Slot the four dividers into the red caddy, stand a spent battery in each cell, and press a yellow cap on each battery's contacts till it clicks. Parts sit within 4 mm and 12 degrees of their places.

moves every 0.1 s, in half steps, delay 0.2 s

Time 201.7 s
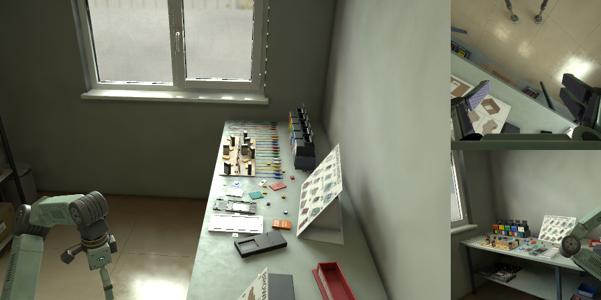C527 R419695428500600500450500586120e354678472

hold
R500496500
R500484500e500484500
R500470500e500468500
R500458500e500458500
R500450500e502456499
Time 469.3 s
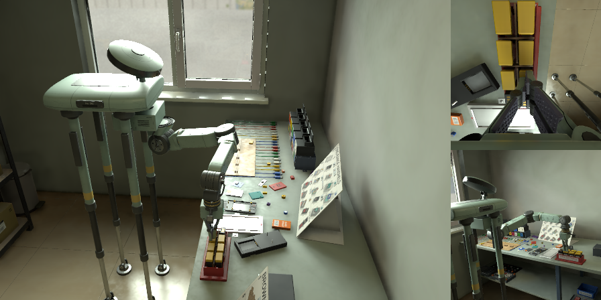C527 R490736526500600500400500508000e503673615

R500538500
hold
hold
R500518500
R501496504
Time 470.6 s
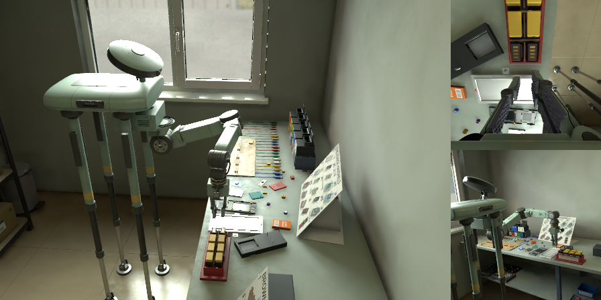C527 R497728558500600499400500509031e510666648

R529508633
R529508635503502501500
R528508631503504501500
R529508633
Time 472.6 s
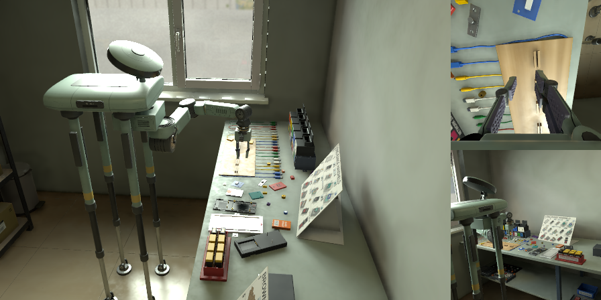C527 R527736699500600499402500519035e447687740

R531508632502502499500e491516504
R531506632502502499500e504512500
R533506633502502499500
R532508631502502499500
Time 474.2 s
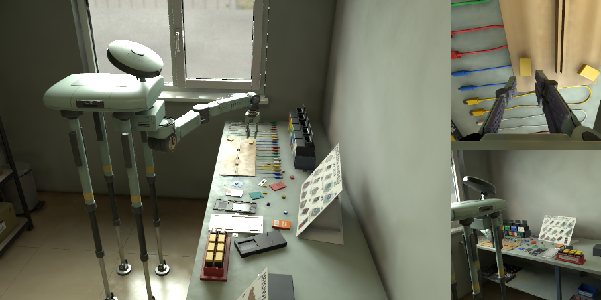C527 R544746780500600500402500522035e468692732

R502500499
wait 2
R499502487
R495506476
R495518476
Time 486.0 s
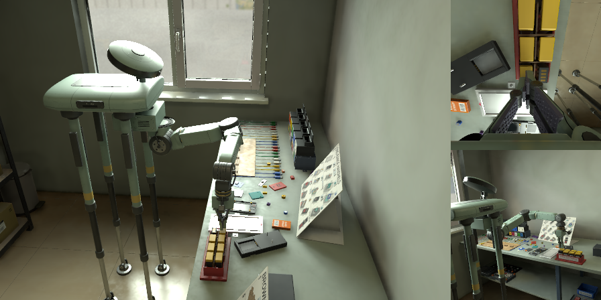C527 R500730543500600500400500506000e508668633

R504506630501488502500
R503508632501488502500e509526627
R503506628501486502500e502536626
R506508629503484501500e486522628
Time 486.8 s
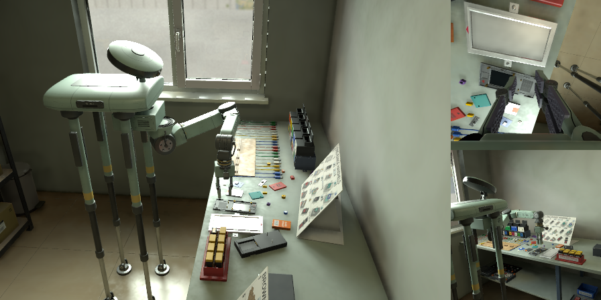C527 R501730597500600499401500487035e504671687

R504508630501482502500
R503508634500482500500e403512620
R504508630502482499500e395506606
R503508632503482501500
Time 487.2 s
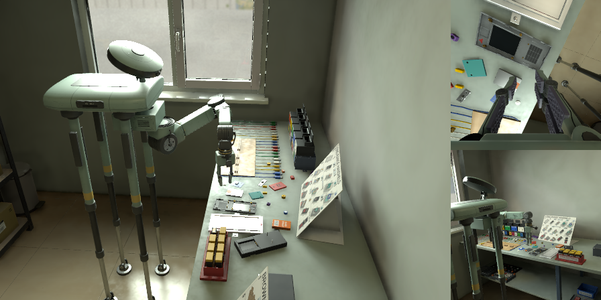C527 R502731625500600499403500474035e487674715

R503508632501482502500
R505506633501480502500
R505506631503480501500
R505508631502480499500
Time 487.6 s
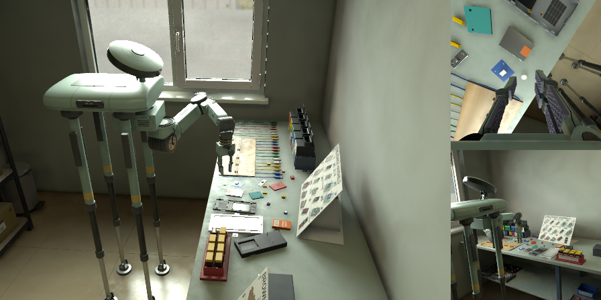C527 R502733657500600499409499459035e461679734

R505508633502482499500
R505508631503482501500
R505508631503480501500
R505508631502482499500
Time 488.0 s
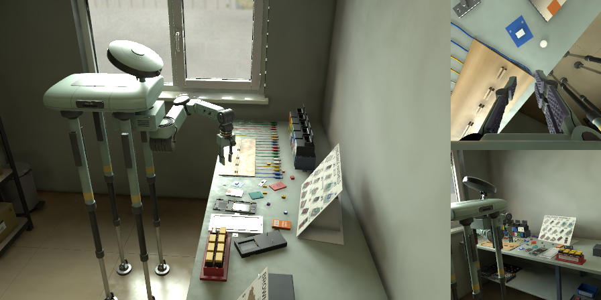C527 R503734681500600499414500448035e436684742

R505506633502482499500
R506508635502482499500
R505508633502482499500
R506508631503484501500
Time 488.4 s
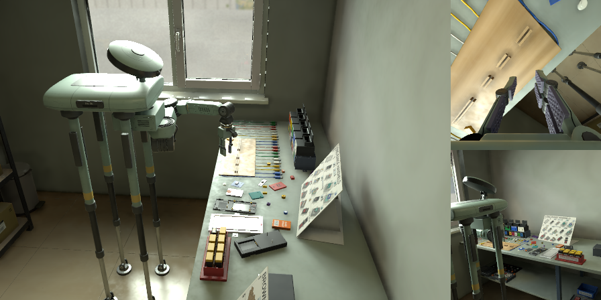C527 R504736710500600499422500437035e420688743

R505506633503484501500
R505508633502484499500
R504508630502486499500
R505508633502488499500
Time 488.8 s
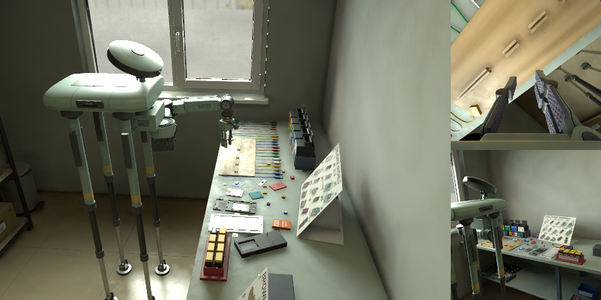C527 R504737737500600499430499428035e415689743

R507506633502488499500
R508508630502490499500
R506508624502492499500
R506512618502494499500
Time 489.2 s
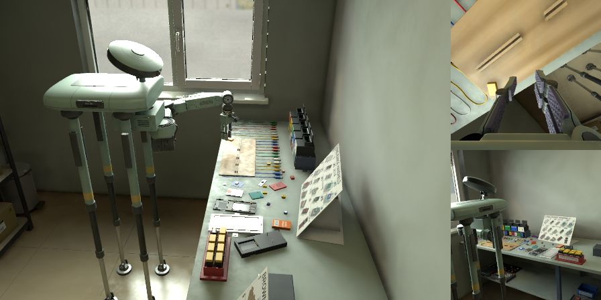C527 R505739766500600499437499422035e418690743

R505522599
R504530571
R505530541
R505524517
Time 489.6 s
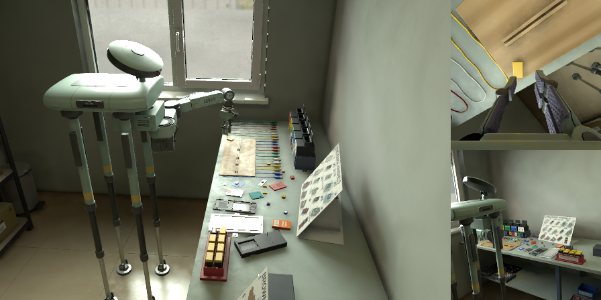C527 R505743787500600498439499421035e427691743

R504514505
R502506499
hold
hold
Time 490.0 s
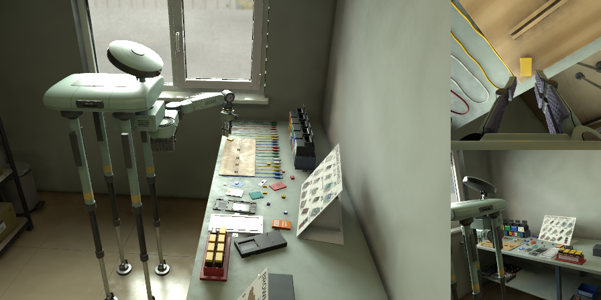C527 R505746789500600499439500421035e428692743

hold
R512500493
R520504486
R521518483e508516499
R515530488
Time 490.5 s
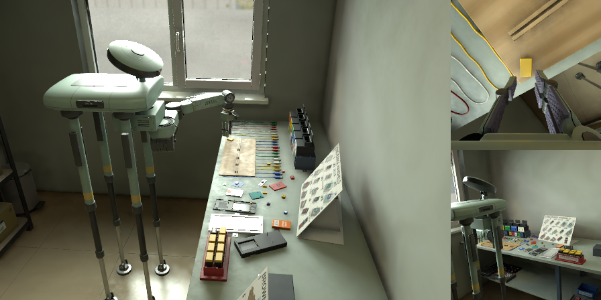C527 R507747788500600500439500421035e429693743

R509528494
R504520499
hold
hold
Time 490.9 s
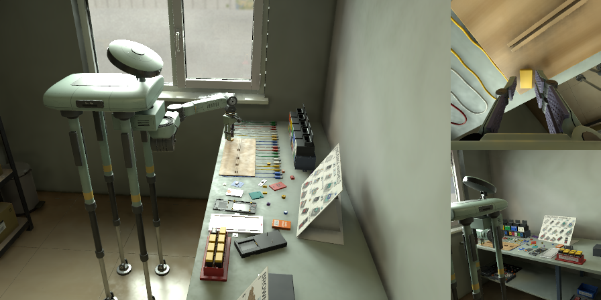C527 R510752786500600500439500421035e430696743

R500500500502498499486
hold
R498500501500500500500
hold
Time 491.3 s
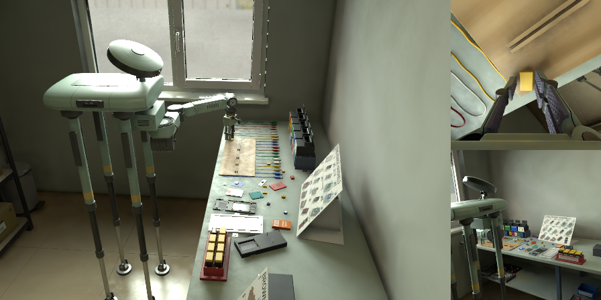C527 R510753786500600500440501420031e430696743

hold
hold
R500500500500500500496
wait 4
R502480499
R500460494
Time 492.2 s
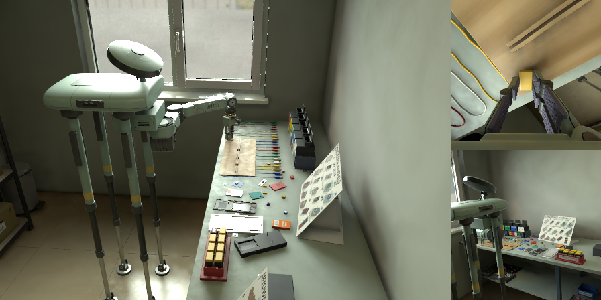C527 R510753786500600500439500421024e430696743

R497442471500504500500
R496438441500508500500
R494452408501510502500
R491474383498510501500
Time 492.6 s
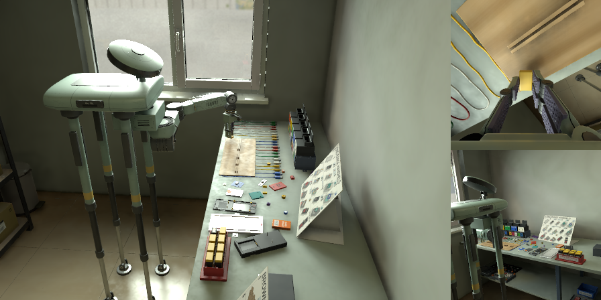C527 R509743782501600501438501422024e427691743

R487488370498512501500
R489492369496514501500
R490492371496514501500
R490492371496514501500e491502499
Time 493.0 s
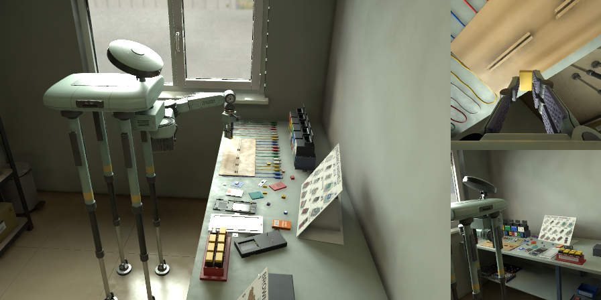C527 R507738757501600502431502427024e418689743

R489492369498516501500e500504500
R490492366498518501500
R490492371498518501500
R491490368498518501500
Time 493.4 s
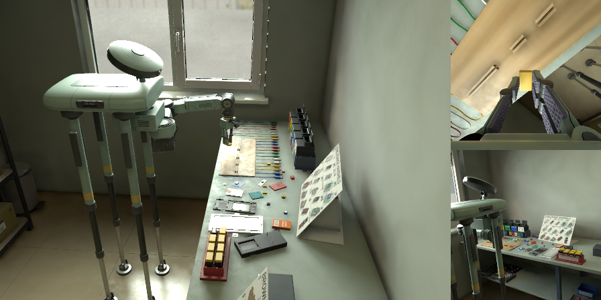C527 R505736729500600501424501435024e418689743

R491490368496518501500
R491492368496518501500
R490492366498520501500
R490490366498520501500
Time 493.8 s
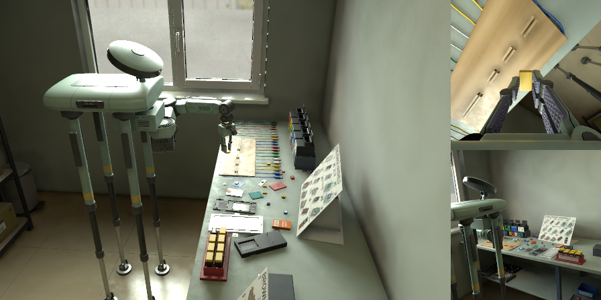C527 R503734701500600501416500446024e426685743

R491490368498520501500
R491492368498520501500
R492492370497518499500
R491490368497518499500
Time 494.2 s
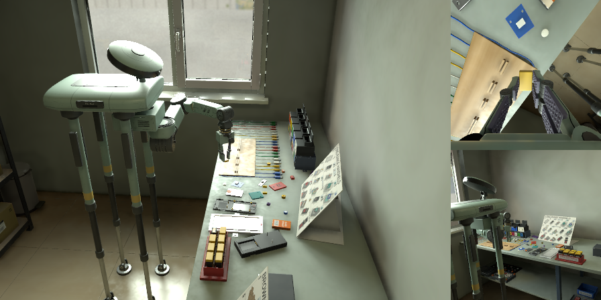C527 R501732673500600502409500459024e446680739

R491490368496520501500
R491490368496520501500
R491492368498518501500
R492492370498518501500
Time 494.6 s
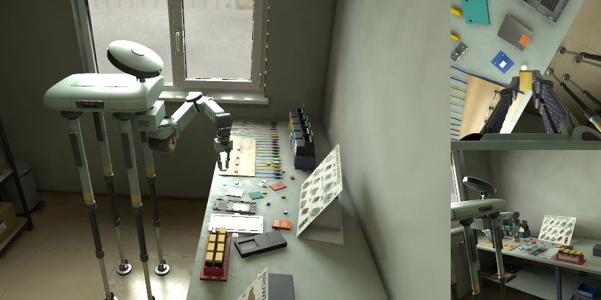C527 R499730641500600501403500474024e471672727

R490490366497518499500e606478387
R491490368497516499500e592480384
R490490366497516499500e582482375
R490490364498516501500e581512367
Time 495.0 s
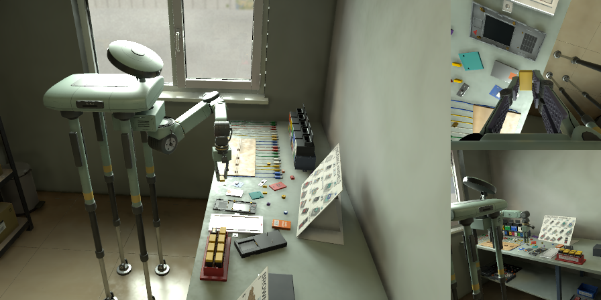C527 R497728617500600501401500485024e493666704

R492494370498516501500e568524366
R491496368498516501500e550510364
R489496369497514499500e532496367
R489498369497512499500e520498370
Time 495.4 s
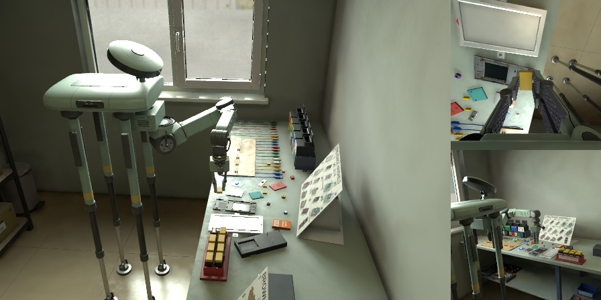C527 R495726589499600501400499497024e508667674

R491500374497510499500
R493502378497508499500
R494504397497506499500
R496508420
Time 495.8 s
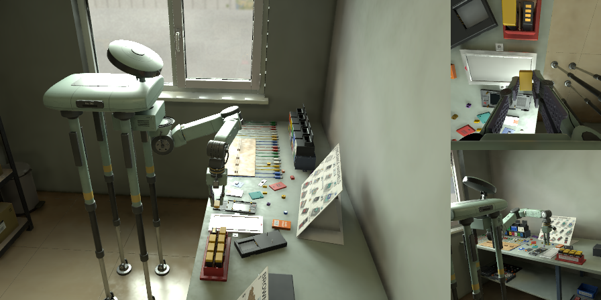C527 R493726562499600501400499505024e510667647

R499514453
R500516478
R502512493
hold
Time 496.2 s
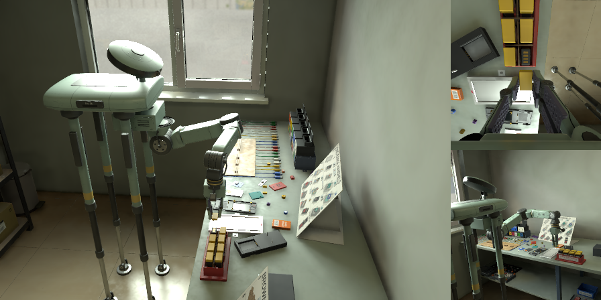C527 R491728547499600500400499508024e509669635

hold
hold
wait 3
R500502489
R498506479
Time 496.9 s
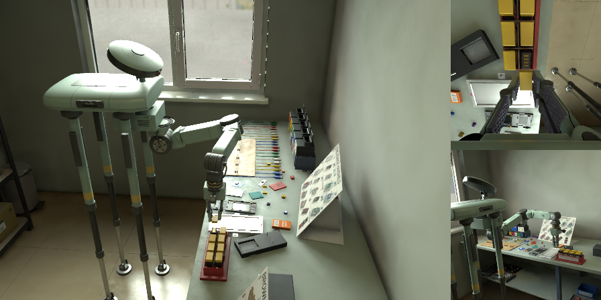C527 R492729547500600500400500507024e509669636

R497510471
R498512467
R497514471
R498516479
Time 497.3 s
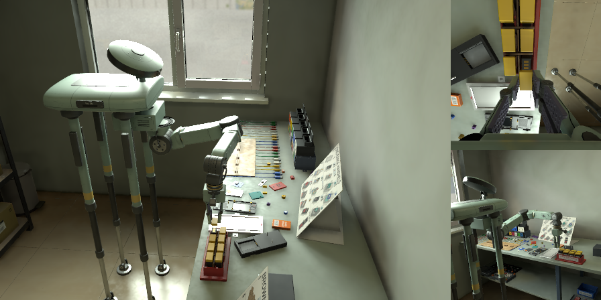C527 R491731542500600500400499507024e508671630

R498514490
R499512498
R500512500
R500510500
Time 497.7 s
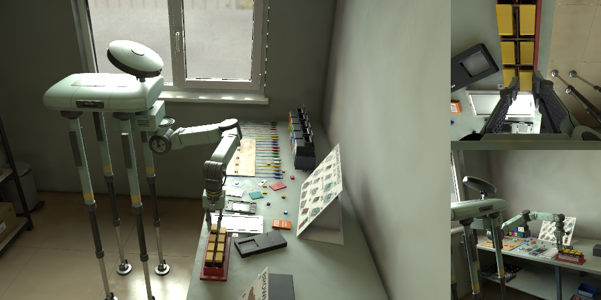C527 R491734538500600500400500507024e508672627

R500508500
R501508502
hold
hold
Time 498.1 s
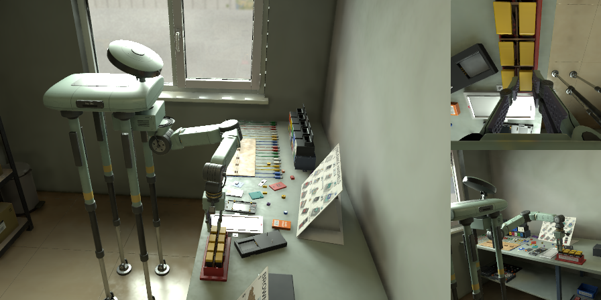C527 R491736538500600500400500507024e508673627

R500502500500500500510
hold
hold
hold
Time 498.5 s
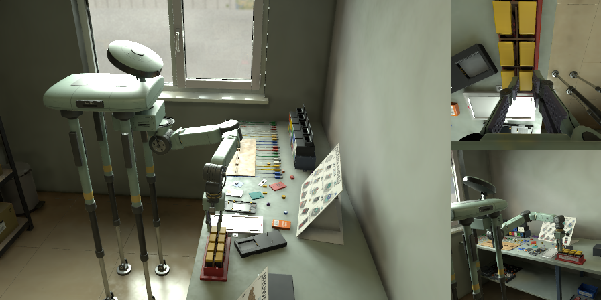C527 R491736538500600500400500507029e508673627

R502502499
R503494501
R501484502
R500484500
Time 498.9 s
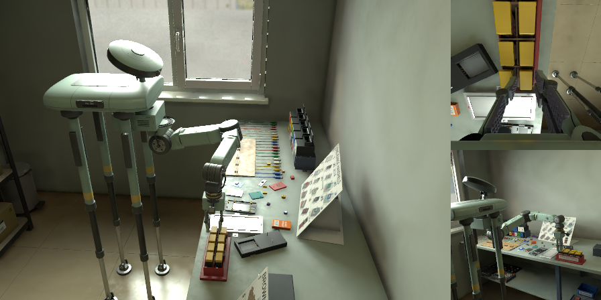C527 R491736538500600500400500507034e508673627

hold
R500498500
R500500500500500500466
hold
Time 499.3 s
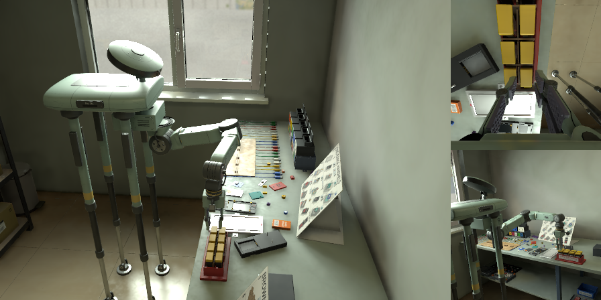C527 R491733538500600500400500507034e508672627

hold
R500500500
hold
hold
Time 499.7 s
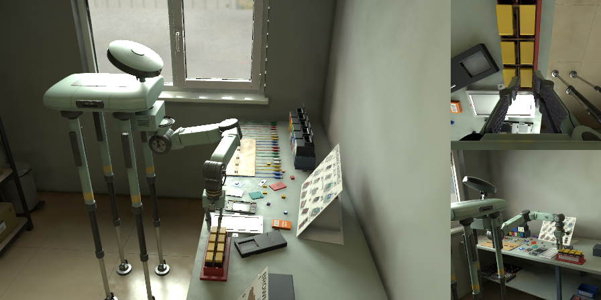C527 R491733538500600500400500507018e508672627

hold
hold
R500502500
R500510500
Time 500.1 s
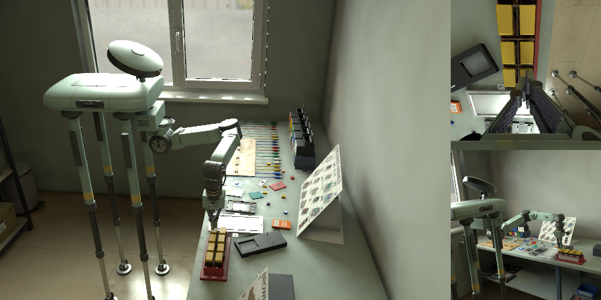C527 R491733538500600500400500507000e508672627

R500520500
R500526500
R500526500
R500528500
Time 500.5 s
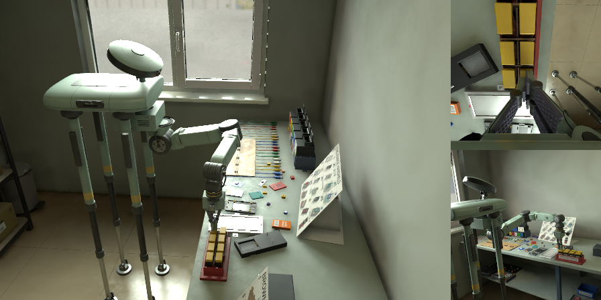C527 R491736538500600500400500507000e508673627

R500536500
R500538500
hold
hold
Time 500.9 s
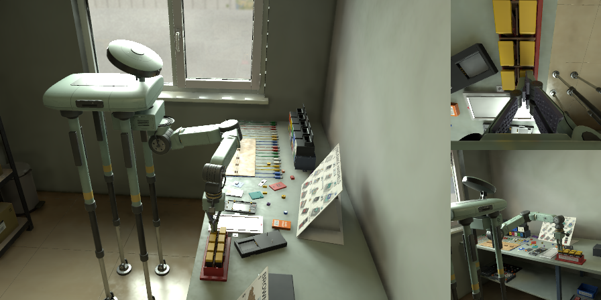C527 R491736538500600499400501507000e508673627

R500522500
R500504500
R500470500
R500434496500500500540
R498414479500500500540
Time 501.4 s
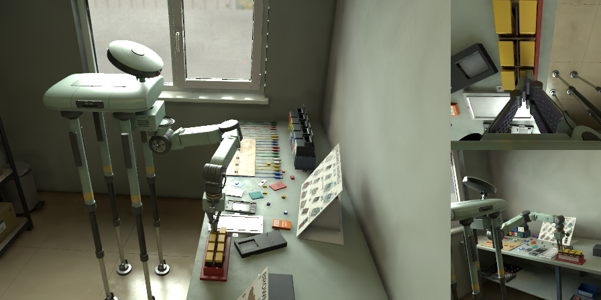C527 R491734538500600500400500507000e508672627

R495420459500500500540
R494444451502500499540
R494462453502500499540
R498480467500500500540
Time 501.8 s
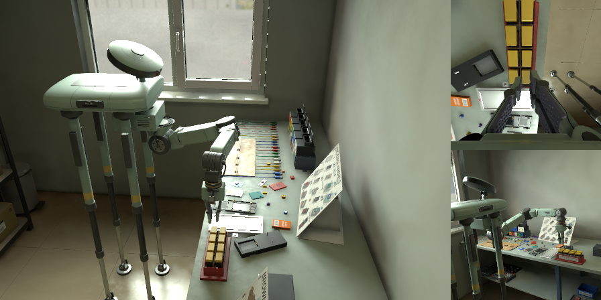C527 R490718531500600500400500507023e503666620

R500490478500500500540
R500496489499500498540
R500500496499500498540
R500500500500502500540
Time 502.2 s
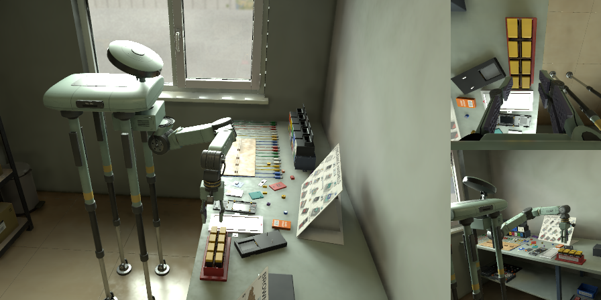C527 R490715526500600501400500507059e500665615

R500500500500500500540
R500500500498500501540
R500500500500500500535
R500500500500500500500
